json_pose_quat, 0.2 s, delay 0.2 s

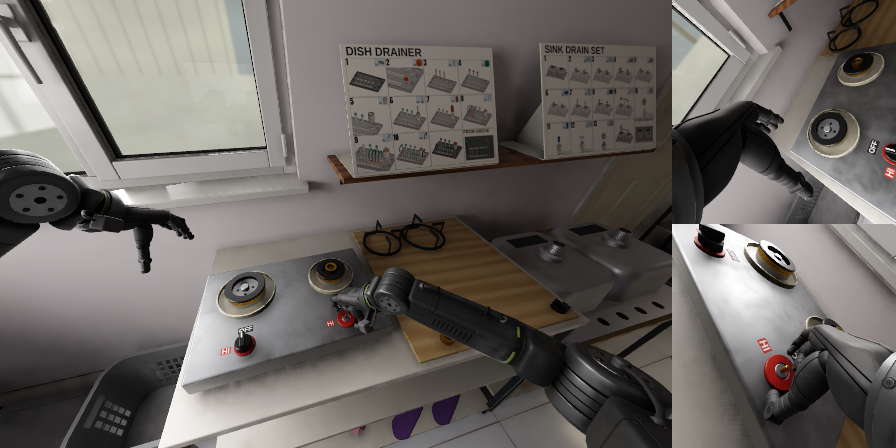R 477 76 846, -6 5 -100, 51 86 2, 35, tips 13 6 94, 13 72 95, 5 36 62, -8 34 55, -18 33 50. L 387 417 1086, 0 0 -100, -100 0 0, 81, tips 13 10 103, 18 -89 104, 3 -90 105, -11 -90 102, -24 -88 86. Base. Camera 139 23 1373, 80 19 -56, 23 -97 0
{"right": {"position": [0.477, 0.076, 0.846], "rotation": [0.035, -0.263, -0.964, -0.019], "gripper": 0.035, "thumb": [0.013, 0.006, 0.094], "index": [0.013, 0.072, 0.095], "middle": [0.005, 0.036, 0.062], "ring": [-0.008, 0.034, 0.055], "little": [-0.018, 0.033, 0.050]}, "left": {"position": [0.387, 0.417, 1.086], "rotation": [0.002, 0.707, -0.707, 0.000], "gripper": 0.081, "thumb": [0.013, 0.010, 0.103], "index": [0.018, -0.089, 0.104], "middle": [0.003, -0.090, 0.105], "ring": [-0.011, -0.090, 0.102], "little": [-0.024, -0.088, 0.086]}, "base": [0.000, 0.000, 0.000]}

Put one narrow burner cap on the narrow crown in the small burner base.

{"right": {"position": [0.478, 0.075, 0.865], "gripper": 0.036, "little": [-0.017, 0.033, 0.050]}, "base": [0.000, 0.000, -0.001]}
